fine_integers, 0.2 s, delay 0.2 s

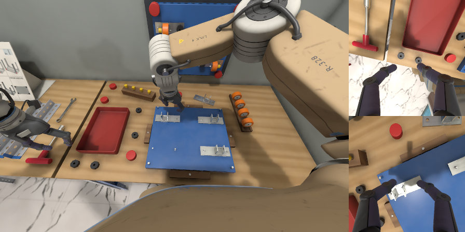R 464 -102 93, 25 -12 -96, -68 -73 -8, 46, tips 0 -31 146, 0 31 147. L 347 320 154, 0 0 -100, 0 -100 0, 45, tips 0 31 146, 0 -30 146. Base. Camera 92 -16 554, 56 -14 -81, -25 -97 0
46424,-10202,9320,28644,-11539,4349,4553,0,-3146,14605,0,3067,14659,34741,32012,15357,-31410,-3,43,4468,0,3098,14605,0,-3030,14621,0,0,0

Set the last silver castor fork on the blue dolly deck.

47855,-14947,9185,23155,-21771,4300,4528,0,-3129,14611,0,3017,14660,34711,32049,15369,-31414,-3,37,4477,0,3164,14557,0,-3038,14609,4,3,0
